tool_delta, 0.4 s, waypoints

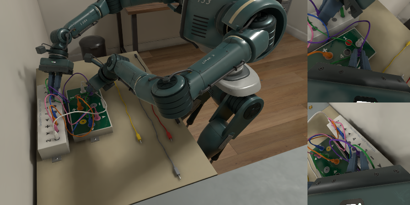R -372 550 726, -11 70 -70, -99 0 16, 10. L -246 572 781, -62 71 35, 49 0 87, 10. Base. Camera 634, 0 64 77, 100 1 0

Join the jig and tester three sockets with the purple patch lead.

R487500510500499500490 L486500510500499500490 B500500500
